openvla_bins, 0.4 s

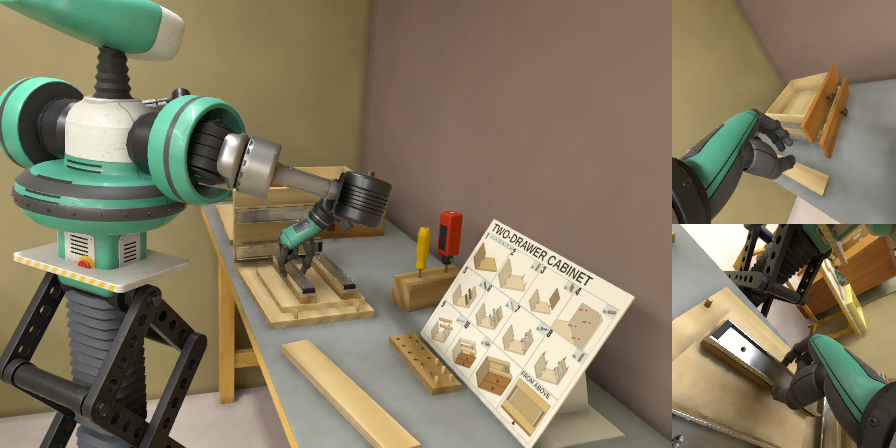R -103 115 1559, -11 87 48, -93 7 -35, 18, tips 15 24 124, 16 69 125, 7 45 63, -10 43 56, -22 42 51. L -299 -196 1818, 23 88 42, -46 48 -75, 12, tips 16 -33 125, 24 -61 125, 7 -60 125, -10 -40 66, -21 -39 60. Base. Camera 646, 5 -95 -30

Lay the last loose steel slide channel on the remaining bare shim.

128 128 128 128 128 128 59 126 110 132 126 146 132 128 128 128 128 128 128 128 128 128 128 128 128 128 128 128 33 128 128 128 128 128 128 128 128 128 128 128 128 128 128 128 128 128 128
